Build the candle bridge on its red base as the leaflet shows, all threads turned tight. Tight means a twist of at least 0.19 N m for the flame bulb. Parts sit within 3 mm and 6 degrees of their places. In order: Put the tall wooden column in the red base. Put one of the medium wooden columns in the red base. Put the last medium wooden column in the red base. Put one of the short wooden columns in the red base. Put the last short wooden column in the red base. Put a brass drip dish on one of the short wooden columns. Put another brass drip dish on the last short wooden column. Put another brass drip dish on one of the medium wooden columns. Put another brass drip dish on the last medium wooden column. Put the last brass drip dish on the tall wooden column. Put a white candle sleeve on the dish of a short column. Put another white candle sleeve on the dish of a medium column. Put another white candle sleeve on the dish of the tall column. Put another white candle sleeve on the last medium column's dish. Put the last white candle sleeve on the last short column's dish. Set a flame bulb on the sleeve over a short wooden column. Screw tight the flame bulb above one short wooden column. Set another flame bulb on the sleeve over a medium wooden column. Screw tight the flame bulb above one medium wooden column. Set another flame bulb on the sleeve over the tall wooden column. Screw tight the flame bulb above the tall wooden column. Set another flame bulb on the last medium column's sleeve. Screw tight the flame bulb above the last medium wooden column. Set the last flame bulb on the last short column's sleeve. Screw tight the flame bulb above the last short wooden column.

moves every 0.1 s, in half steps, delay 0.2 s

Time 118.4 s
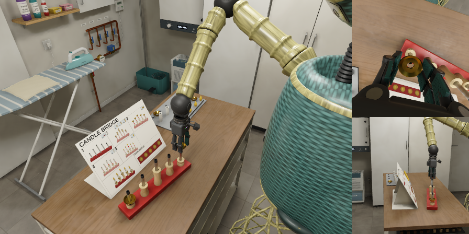C536 R505693459500600500445500417049e558554529

hold
hold
R500512500
R498526500
R498528500
R498522498e490518501
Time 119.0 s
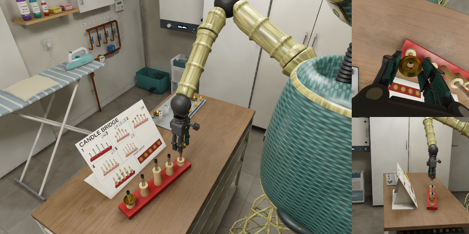C536 R505695459500600500445500417049e556555529

R500526498
R502536500
R500554500
R500564500e470544494
R500556500e476542498
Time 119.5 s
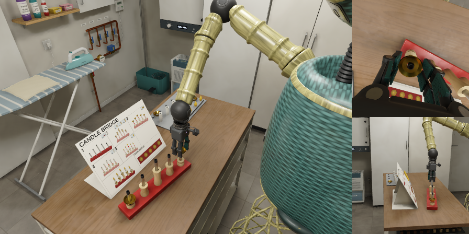C536 R505704459500600499445500417049e551561528

R500538500
R502518500
hold
hold
R500500500500500498513
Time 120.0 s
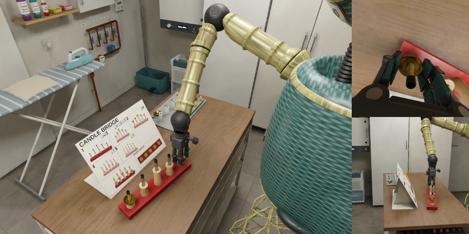C536 R505714459500600500444500417049e547568527

hold
R500500500500500500500
hold
R500488498
R500470498
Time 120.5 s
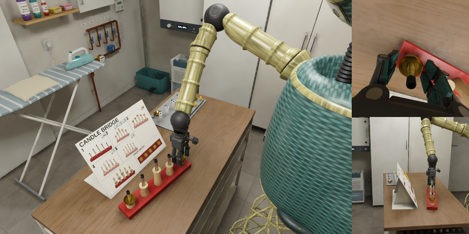C536 R505715459501600500444500417062e547568527

R498444500e525462508
R498418500e539448511
R502412506e547446514
R503424516e549454518
R505444542500502500500e556468530
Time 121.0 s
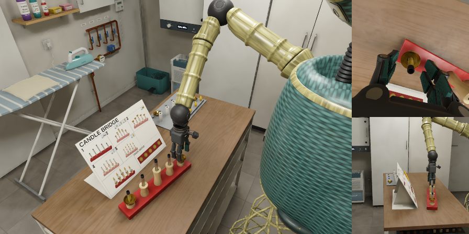C536 R505701459500600500444500417062e555557529

R506464575e569484547
R508480599500504500500e576496556
R510490607e576504556
R510498609500504500500e574510552
R510502609502506498500e571512548
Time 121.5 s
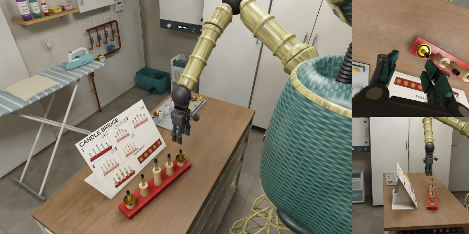C536 R507689477500600500443500418062e574553541

R510502609502506500500e569514543
R510504607502504500500e565516541
R510506607500504500500e563518537
R512510607500506500500e560520533
R510508607502506500500e556520528
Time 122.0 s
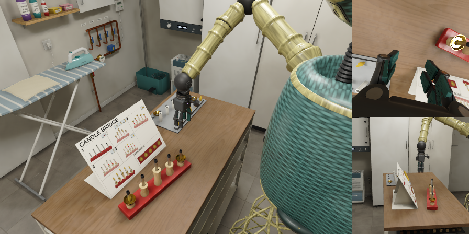C536 R510690506500600500440500420062e593558553

R510508607e550522526
R510510607502504500500e546524524
R510510607502506500500e542524521
R510512607502506500500e539526519
R508510605502504500500e535526517
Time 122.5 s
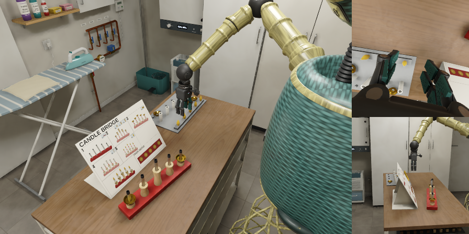C536 R513693535500600499436499423062e608564560

R510512605502504500500e531528516
R510512605500504500500e525526514
R510514605500504500500e519530514
R508514607502506500500e515528511
R508516605502506500500e509530511
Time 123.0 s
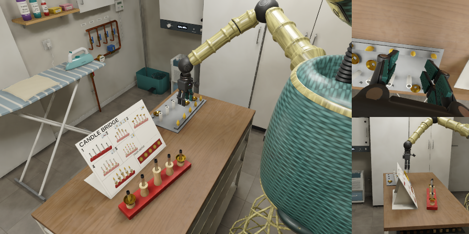C536 R516696564500600499433499426062e616572564

R510518603502504500500e505534510
R510520601502504500500e499532508
R509524597502504500500e493536508
R506528577
R504528548
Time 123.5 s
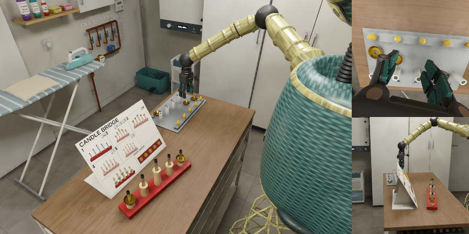C536 R519701593500600499429499429062e617581567

R500520522
hold
hold
R498498498
hold
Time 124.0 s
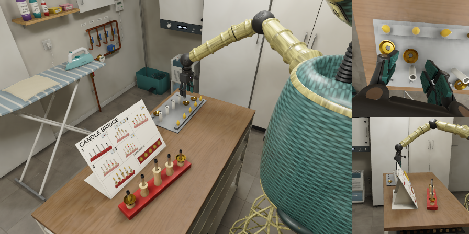C536 R520707603500600500429500430062e615585568

R498508500
R498520498
R498538498
R498552498
R498562498e480538502
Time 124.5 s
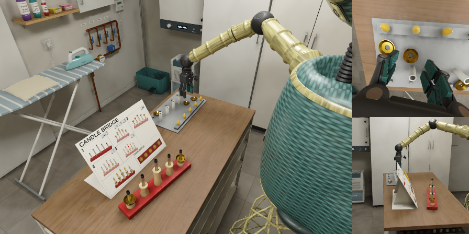C536 R520710603500600500429500430062e613587568

R498562498e480540502
R500554498e482532501
R500538498e488520499
R502522498e496512500
hold
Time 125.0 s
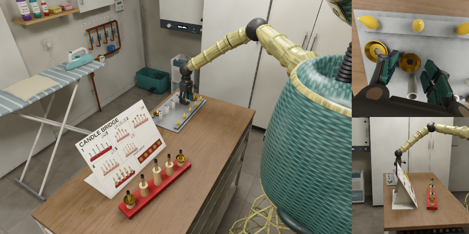C536 R519726603500600500429500430062e608596568

R500500498
hold
hold
hold
hold
R502498496
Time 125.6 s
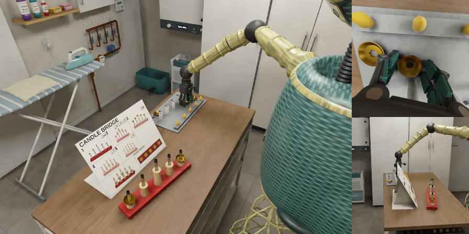C536 R519727603500600500429500430062e608596568

hold
R500498498
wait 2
R500498498500500500460
R500498498500500500460
R500498500500500500460
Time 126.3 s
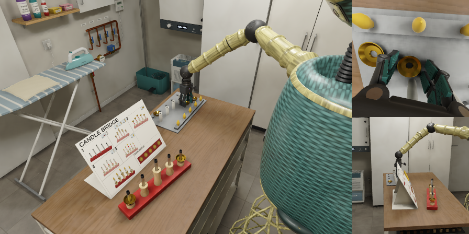C536 R520727602500600500429500430061e608596568

R500498500500500500460
R500496498500500500490
R500478498500500500490
R500454498500500500490
R498424498e524460500
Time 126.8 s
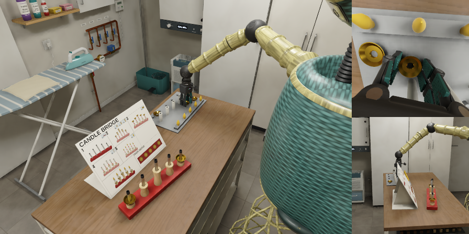C536 R520726602500600500429500430049e609595568

R498408496e528456500
R493410483e526456498
R489426465
R481442436
R473452412e495458490
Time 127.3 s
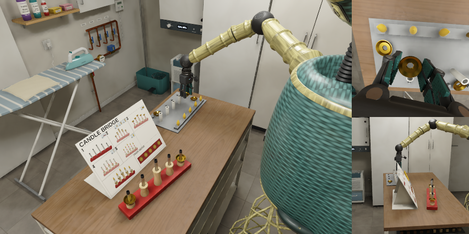C536 R519705599500600500429500430049e615583567

R470460397e487460487
R470466393e481462486
R470472393e473464484
R468476393e469468484
R470478393e465470481
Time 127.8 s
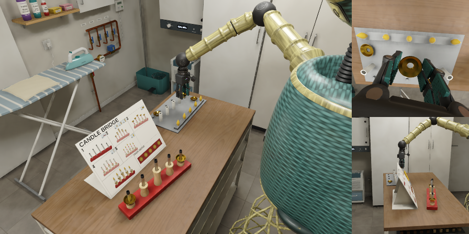C536 R511695573500600500429500429049e611572564

R470476393500500500500e463472481
R470478391
R468478393
R466480393e450472472
R468482391e450478472
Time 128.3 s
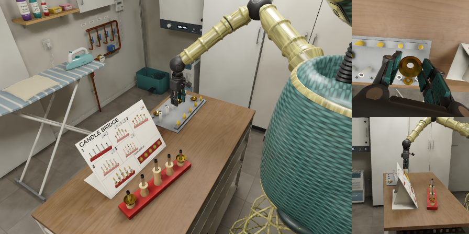C536 R502689545500600501429501430049e600563557

R470482391e448478470
R470482393e444476466
R468482393e443476463
R468482391e441478459
R468482391e441480457
